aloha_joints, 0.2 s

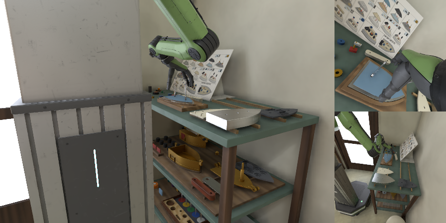R joints -11 41 113 -102 93, 347 -452 892, -2 -6 -100, 8 -100 5, 96, tips 15 -12 123, 21 106 124, 4 106 125, -12 106 122. Torso joints 790. Base. Camera -619 24 1050, 89 -38 -26, -39 -92 -1
[-0.200, 0.714, 1.968, -1.785, 1.623, 1.00, 0.015, -0.012, 0.123, 0.021, 0.106, 0.124, 0.004, 0.106, 0.125, -0.012, 0.106, 0.122, 0.790, 0.000, 0.000, 0.000]

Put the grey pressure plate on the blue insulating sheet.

[-0.194, 0.720, 1.985, -1.813, 1.621, 1.00, 0.015, -0.013, 0.123, 0.021, 0.106, 0.124, 0.004, 0.106, 0.125, -0.012, 0.106, 0.122, 0.790, 0.000, 0.000, 0.000]
